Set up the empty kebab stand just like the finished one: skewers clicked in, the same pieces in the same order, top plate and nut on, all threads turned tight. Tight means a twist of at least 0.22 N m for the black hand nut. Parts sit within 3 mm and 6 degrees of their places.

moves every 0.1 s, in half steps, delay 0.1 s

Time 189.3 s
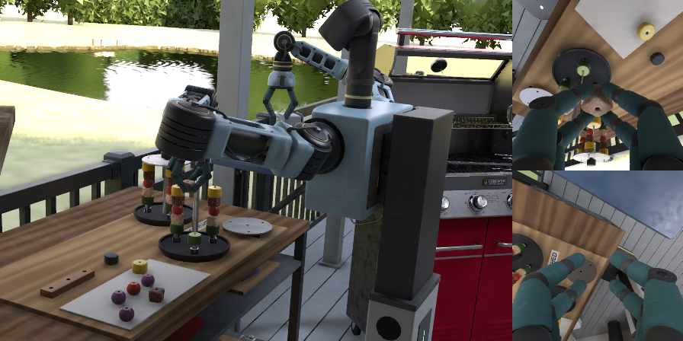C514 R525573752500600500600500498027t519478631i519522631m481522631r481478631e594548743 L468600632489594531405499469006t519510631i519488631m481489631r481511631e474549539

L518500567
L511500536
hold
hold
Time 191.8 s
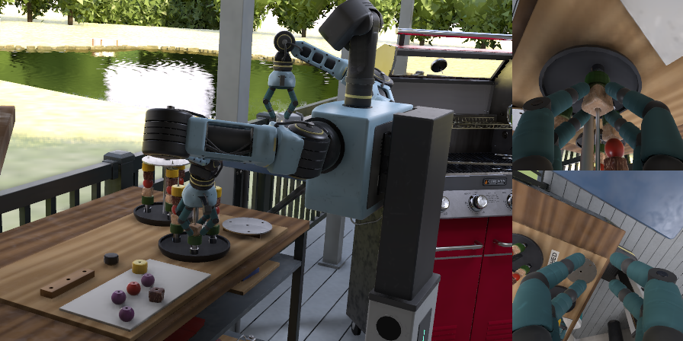C514 R525573752500600500600500498027t519478631i519522631m481522631r481478631e595548743 L471634647489594532405500469017t519516630i519483631m481483631r481517631e464557558

L500482498
L500456498t499501501
L507438479
L518440446e524480437
L515458409498506500500t500499500e539496401
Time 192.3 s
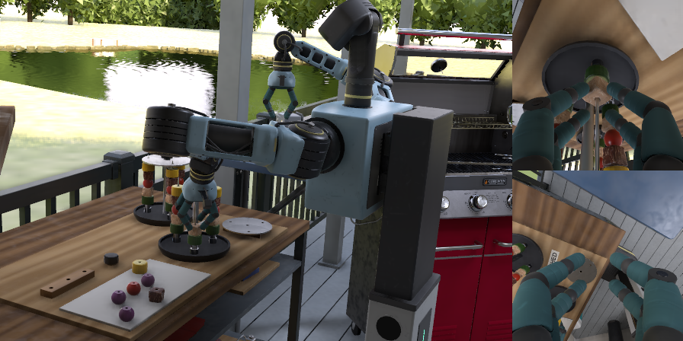C514 R525573752500600500600500498027t519478631i519522631m481522631r481478631e595548743 L471629646489594532405500469019t518518631i519483631m481483631r481517631e465555556

L501482381496518499500e557516375
L477504371494530499500e569532373
L453520370492542499500
L436528375492548499500
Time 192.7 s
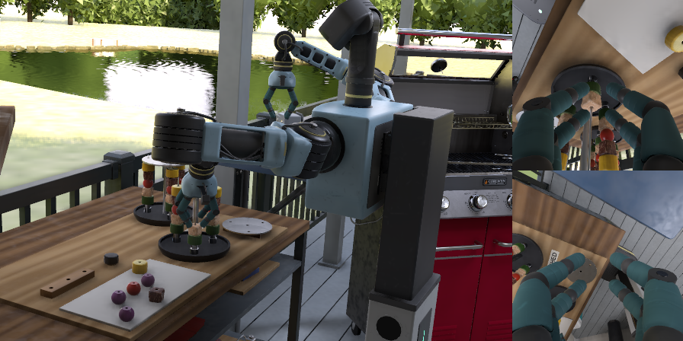C514 R525573752500600500600500498027t519478631i519522631m481522631r481478631e595548743 L472624630491594532403499476018t518517631i519483631m481483631r481517631e473557538

L427530376490550501500
L427532378490552501500
L427532376490552501500
L427530378492552501500
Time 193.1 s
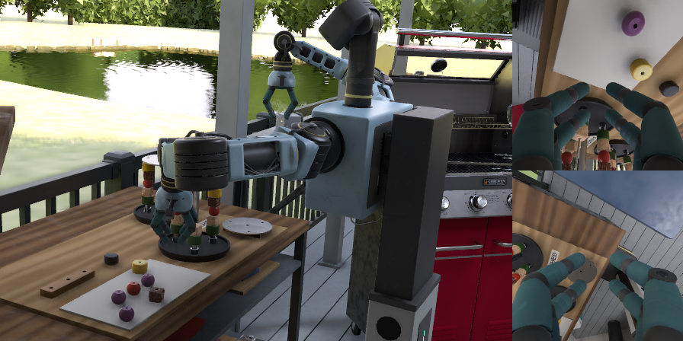C514 R525573752500600500600500498027t519478631i519522631m481522631r481478631e595548743 L460628611500596529400499504018t518517631i519483631m481483631r481517631e484563523

L427530380492550501500
L435526393492546501500
L446522411492538501500
L465516438494526501500
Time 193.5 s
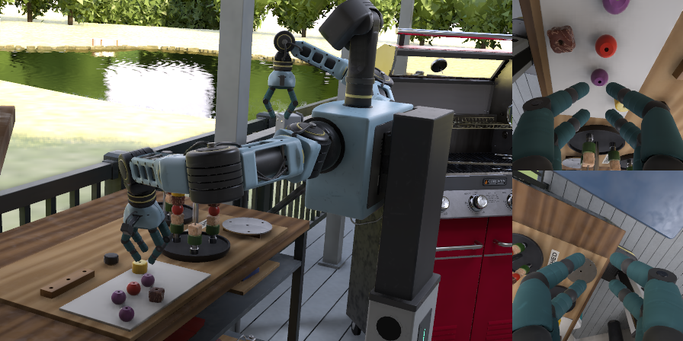C514 R525573752500600500600500498027t519478631i519522631m481522631r481478631e595548743 L448633592508597524405500531018t518517631i519483631m481483631r481517631e490566518

L481508465
hold
hold
hold
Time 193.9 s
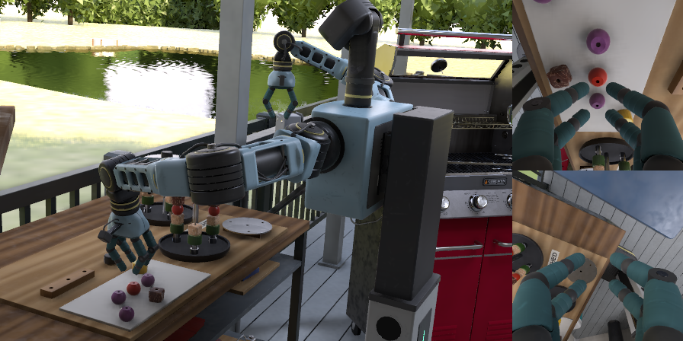C514 R525573752500600500600500498027t519478631i519522631m481522631r481478631e595548743 L444635584510597521409500542018t518517631i519483631m481483631r481517631e490566518

hold
L502518498
L502536498
L502554498
L502560498t500495500i500504500m500504500r500495500
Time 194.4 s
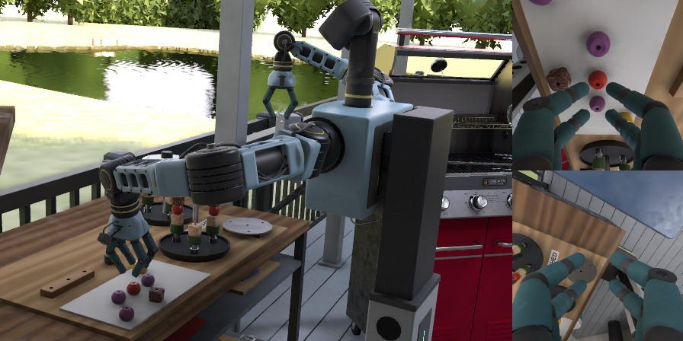C514 R525573752500600500600500498027t519478631i519522631m481522631r481478631e595548743 L444637584510597521409500542018t518517631i519483631m481483631r481517631e490566518

L502556500
L502548498t500495500i500504500m500504500r500495500
L502530498t500495500i500504500m500505500r500495500
L502516498t500495500i500504500r500495500
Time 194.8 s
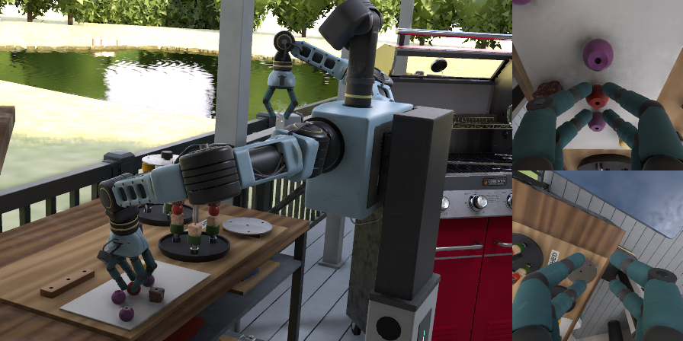C514 R525573752500600500600500498027t519478631i519522631m481522631r481478631e595548743 L443647584510597521409500542010t518512631i519486631m481486631r481513631e488567520

Lt500500499i500504500m500499500r500495500
Lt500499500i500500501m500501500r500499500
Lt500496498i500504498m500506497r500495497
Lm500507498r500495498
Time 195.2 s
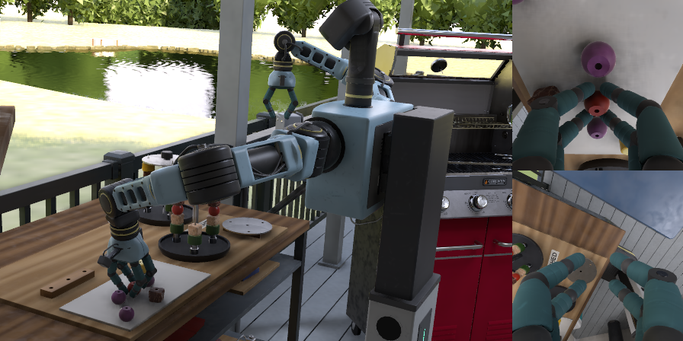C514 R525573752500600500600500498027t519478631i519522631m481522631r481478631e595548743 L444649584510597521409500542005t519510631i519489631m481487631r481510632e487567520

L502486500
L502458500
L505428509m500505498r500495498
L513406524
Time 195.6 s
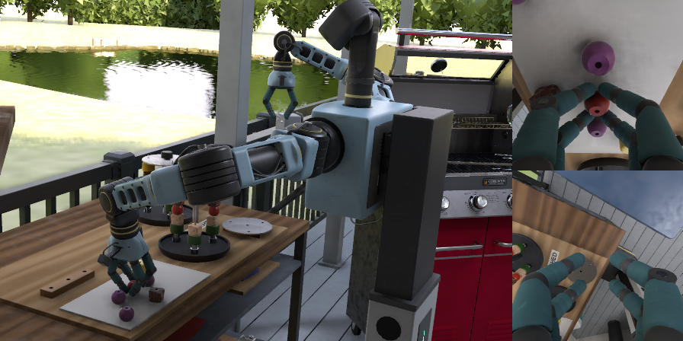C514 R524573752500600500600500498027t519478631i519522631m481522631r481478631e595548743 L443647584510597521409500542002t519508630i519490630m481488631r481510631e488567520

L523398548
L534400574
L541406593
L544412601
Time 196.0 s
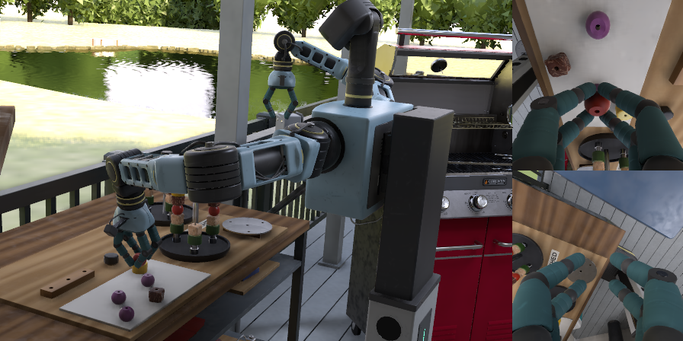C514 R525573752500600500600500498027t519478631i519522631m481522631r481478631e595548743 L446631590509597521409500542001t519508630i519490630m481488631r481510631e488565520

L545412604e450464549
L548412602e449456555
L548412602
L548414602
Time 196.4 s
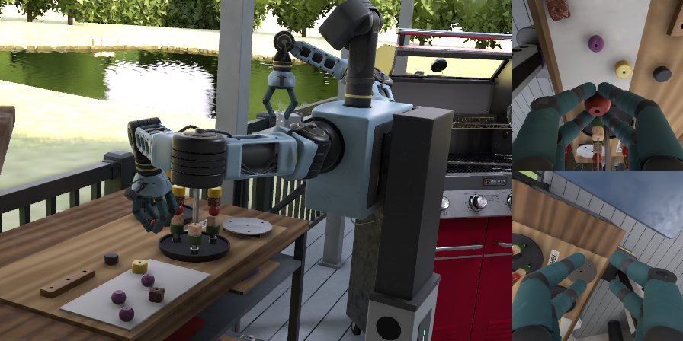C514 R525573752500600500600500498027t519478631i519522631m481522631r481478631e595548743 L453617607509598520409500542001t519507630i519490630m481488631r481510631e481560526

L547420606
L550432613
L551448617e457444599
L553466619e460454607
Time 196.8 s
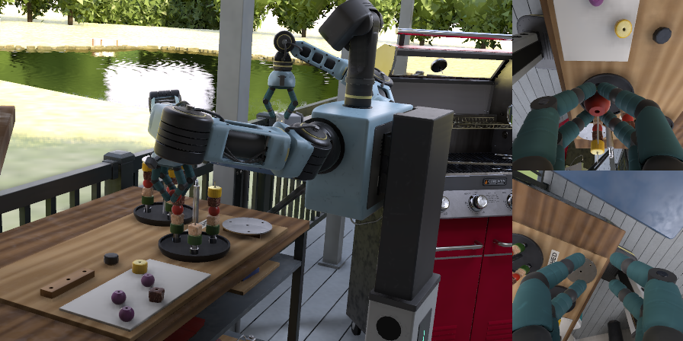C514 R525573752500600500600500498027t519478631i519522631m481522631r481478631e594548743 L461604624509598520409500542001t519507630i519491630m481488631r481510631e473552539

L549482608e469462601
L541496591
L529502561
L515504533
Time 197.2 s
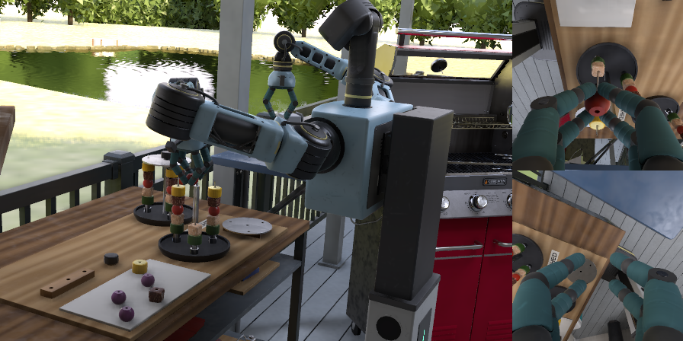C514 R525573752500600500600500498027t519478631i519522631m481522631r481478631e595548743 L469599642509598519409500542000t519507630i519491630m481488631r481510631e468545555

L506502511502500500500
hold
hold
hold
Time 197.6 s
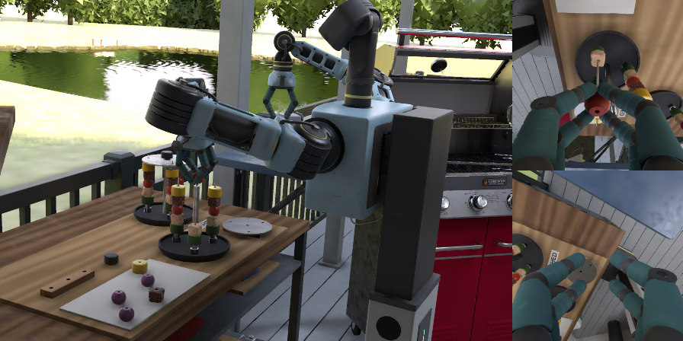C514 R525573752500600500600500498027t519478631i519522631m481522631r481478631e595548743 L471600647509598520409500542000t519507630i519491630m481488631r481510631e467544559

L500504498
L501510496
L501526496
L501542496502500498500
